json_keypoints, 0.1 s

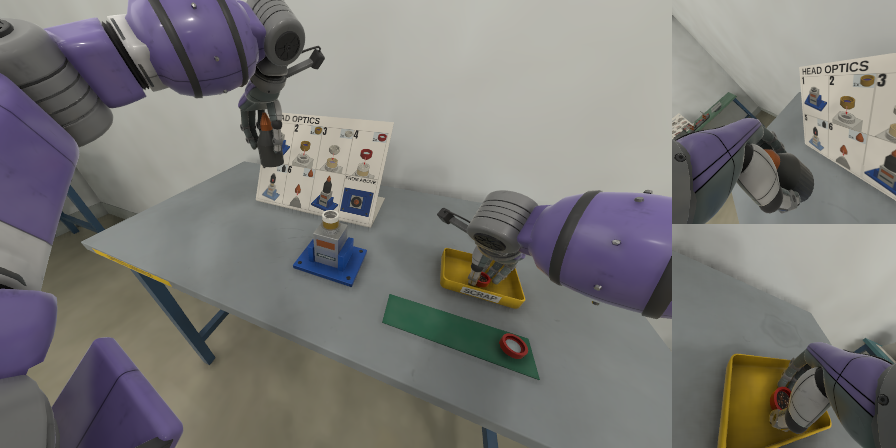R 634 -48 844, 0 0 -100, 91 -42 0, 32, tips 15 22 124, 21 68 125, 4 70 126, -12 63 122. L 553 454 1068, 0 0 -100, -23 -97 0, 46, tips 14 -16 124, 21 -78 125, 4 -77 125, -12 -70 122. Base. Camera 187 46 1226, 68 43 -59, 53 -85 0
{"right": {"points": [634.0, -47.7, 963.9, 610.6, -36.8, 843.9, 657.6, -58.7, 844.0], "thumb": [14.8, 22.0, 124.4], "index": [21.4, 68.1, 125.5], "middle": [4.2, 69.5, 125.9], "ring": [-12.4, 62.9, 121.7]}, "left": {"points": [552.8, 454.3, 1187.6, 545.4, 422.4, 1067.6, 560.5, 486.5, 1067.7], "thumb": [14.1, -16.2, 124.3], "index": [20.7, -77.5, 125.4], "middle": [4.0, -76.6, 125.3], "ring": [-12.2, -70.4, 121.9]}, "base": [0.0, 0.0, 0.000]}

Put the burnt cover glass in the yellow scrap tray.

{"right": {"points": [633.9, -48.0, 963.9, 608.6, -36.2, 843.9, 659.5, -59.8, 844.0], "thumb": [14.8, 20.0, 124.4], "index": [21.3, 70.3, 125.5], "middle": [4.2, 71.7, 125.9], "ring": [-12.4, 66.9, 121.7]}, "left": {"points": [552.6, 454.2, 1188.6, 547.0, 429.7, 1068.6, 558.6, 479.0, 1068.7], "thumb": [15.2, -41.1, 118.4], "index": [19.4, -61.5, 122.4], "middle": [4.0, -68.4, 123.3]}}
